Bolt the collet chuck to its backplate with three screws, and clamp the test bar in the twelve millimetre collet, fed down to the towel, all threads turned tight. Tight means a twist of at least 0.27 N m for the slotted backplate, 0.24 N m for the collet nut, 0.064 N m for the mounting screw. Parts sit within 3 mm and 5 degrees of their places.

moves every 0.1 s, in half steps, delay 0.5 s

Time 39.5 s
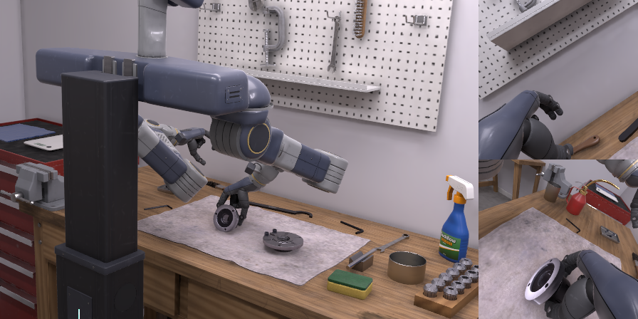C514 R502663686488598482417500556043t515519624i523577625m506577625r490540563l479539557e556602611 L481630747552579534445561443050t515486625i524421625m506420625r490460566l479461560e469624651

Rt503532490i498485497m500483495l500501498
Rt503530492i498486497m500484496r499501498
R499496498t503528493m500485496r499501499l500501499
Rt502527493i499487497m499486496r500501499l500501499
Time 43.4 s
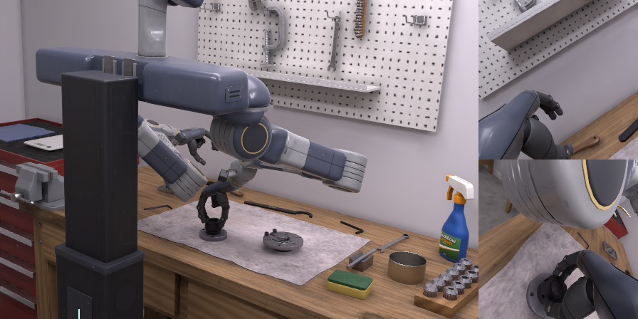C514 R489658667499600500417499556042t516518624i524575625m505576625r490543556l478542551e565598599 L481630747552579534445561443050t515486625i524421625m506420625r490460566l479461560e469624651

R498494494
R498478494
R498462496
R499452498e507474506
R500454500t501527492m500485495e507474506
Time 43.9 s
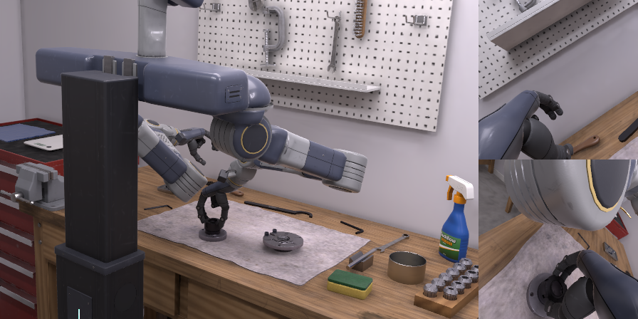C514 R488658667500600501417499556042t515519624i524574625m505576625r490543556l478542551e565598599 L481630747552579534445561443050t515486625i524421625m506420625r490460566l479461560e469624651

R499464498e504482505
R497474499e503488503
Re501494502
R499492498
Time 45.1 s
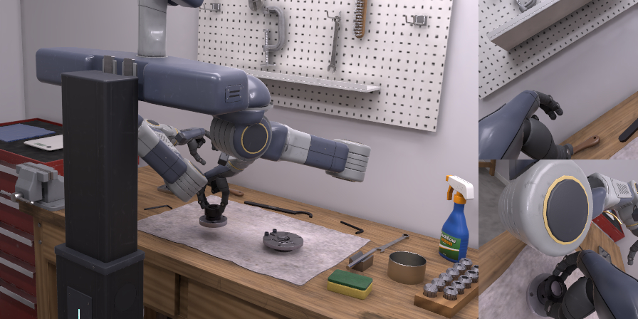C514 R488647667500600500417500555042t516519624i524575625m505576625r490543556l478542551e567592601 L481630747552579534445561443050t515486625i524421625m506420625r490460566l479461560e469624651

hold
Rt500527493m501485495 Lt500501500i500499501m500501500
Lt499506500i498492501m500510497
Lt499516501i495483501m499529479
Lt500522499i495478498m500533460
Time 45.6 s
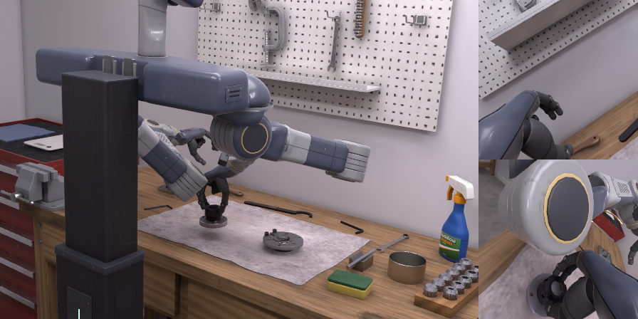C514 R488647667500600500417500555042t516519624i524575625m505576625r490543556l478542551e567593601 L481630747552579534445561443050t515486625i524421625m506420625r490460566l479461560e469624651

Lt501519498i494483497m501520461
Lm501507476
Lm500501489
Lt500501500m500501494
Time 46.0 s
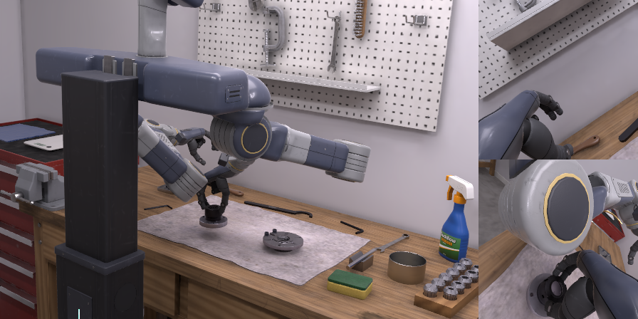C514 R488647667500600500417500555042t515519624i524575625m505576625r490543556l478542551e567593601 L481630747552579534445561443051t515487625i523418626m506423624r490460566l479461560e469624651

hold
hold
Rt502526494i498489498
hold
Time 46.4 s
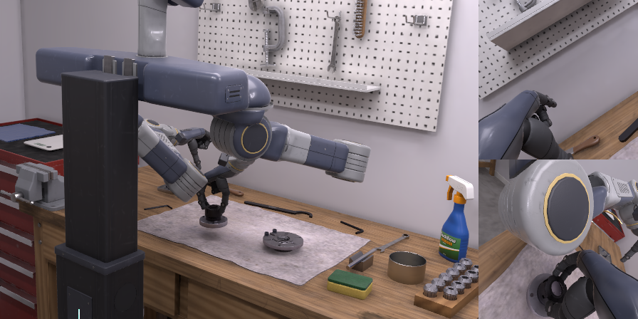C514 R488647667500600500417500555042t515519624i524575625m505576625r490543556l478542551e567593601 L481630747552579534445561443071t516511623i516394624m506456579r490460566l479461560e469624651

Rt502525494
R498494496502502499500 Lt500497501i500504501
R500490496503504501500m501486496 L503492490496502500500
R505486496505508502500 L510484481491506499500
R510476494509514505500 L522482463485510500500
R515468490512520508500 L534488445478512500500
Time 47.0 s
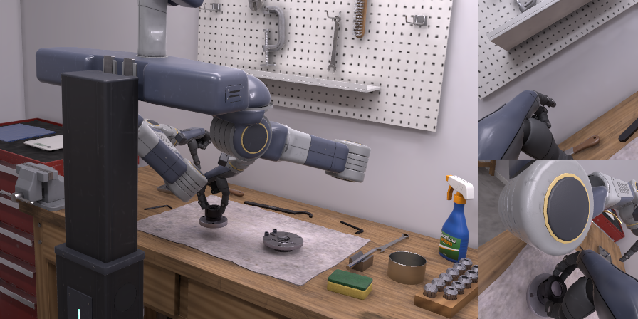C514 R488647667500600500417500555042t515518624i524575625m505576625r490543556l478542551e567593601 L481630747552579534445561443071t515512623i516394624m506456575r490460566l479461560e469624651

R521462487515526509500 L543500431472514501500e517492478
R523458487517530510500 L549512420468518502500e517494472
R521458487517530510500 L552520416468520502500e512498467
R521458487517530510500 L552524416468518500500e509500464
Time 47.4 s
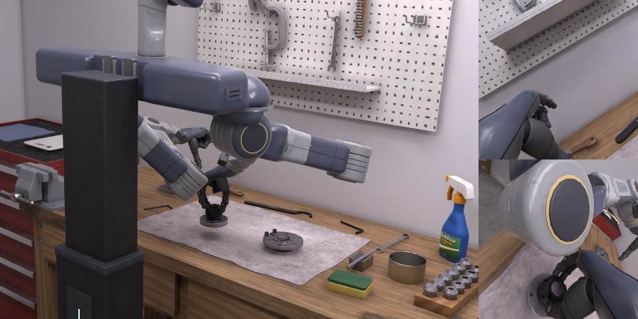C514 R489646667499600502419498558042t515518624i524575625m506576626r490543556l478542551e568593599 L482629745553580530444559442067t515509624i516398625m506456575r490460566l479461560e470623651

R523462488517530510500 L553526418468518500500e508500462
R525470488517530510500 L553528418468518500500e506498463
R530480483517530510500 L552526416468518500500e506498463
R536486481517530510500 L552526416468518500500e505498465
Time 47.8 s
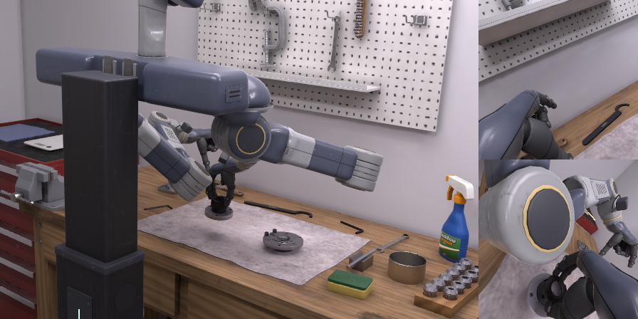C514 R493639665494599513432486572042t515518624i524575625m506576626r490543556l478542551e572594587 L491629730554584507437546438067t515509624i516398625m506456575r490460566l479461560e473622646

R538492482517528510500 L552526416468518500500e505496465
R538496482517528510500 L553526418468518500500e506494467
R538498482514530507500 L553528418470518499500e505494470
R536496483507530508500 L551528419470518501500e503494471
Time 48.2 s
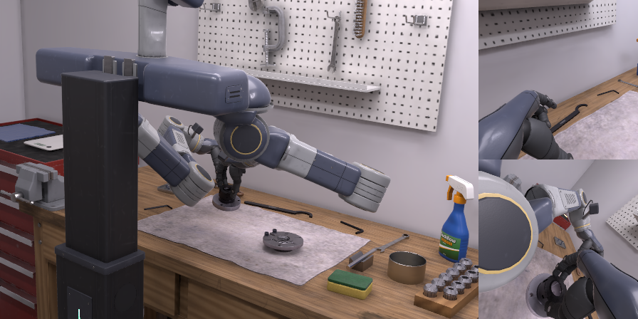C514 R499632664491596528452471583042t515518624i524574625m506576626r490543556l478542551e572602573 L504635711553582479428531438067t515509624i516398625m506456575r490460566l479461560e474622637

R535494486500530506500 L548526422470518501500e503494475
R536494488493530505500 L543524431474516500500e503494481
R535496490487530505500 L532518450480510499500
R535496490483530505500 L518510469487506501500
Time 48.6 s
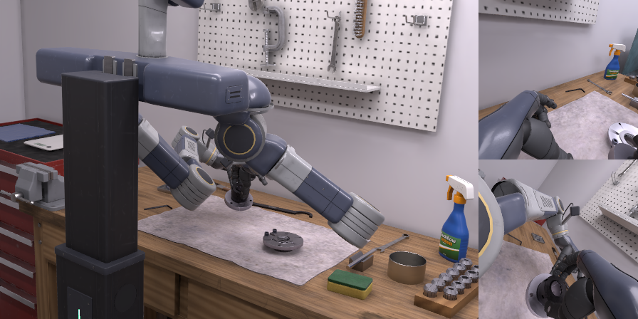C514 R508630660490590542474457586042t515518624i524574625m506576626r490543556l478542551e564615554 L516641692548574453420515443067t515509624i516398625m506456575r490460566l479461560e475622628

R532496489480530504500 L507504484
R530498490482532503500
R529504491482532503500
R527510491482530503500
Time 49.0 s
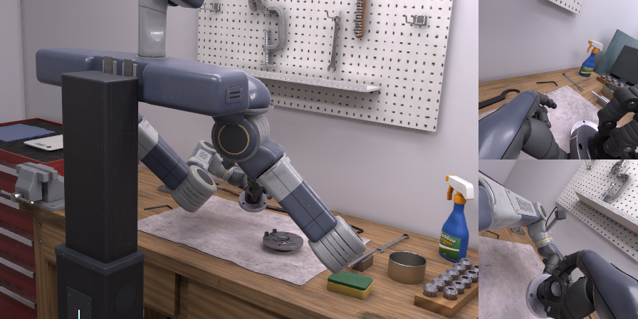C514 R517630658496589544497455589042t515518624i524574625m506576626r490543556l478542551e554623546 L527647674540561432412503452067t515509624i516398625m506456575r490460566l479461560e476621622

R525518492483530505500
R523524493481530506500
R522526495480530504500
R520526496482530503500
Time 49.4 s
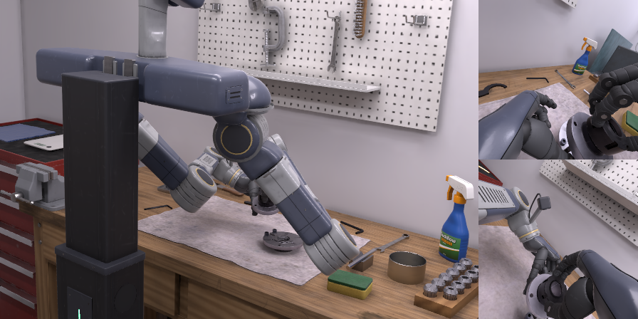C514 R525631655501595532521469593042t515518624i524574625m506576626r490543556l478542551e552627553 L530649669538557427411500454067t515509624i516398625m506456575r490460566l479461560e476620621

R517528495484526502500e501500523
R515528494488520503500e500500515
R509524496492514501500e496504506
R503520497496508500500e494504500
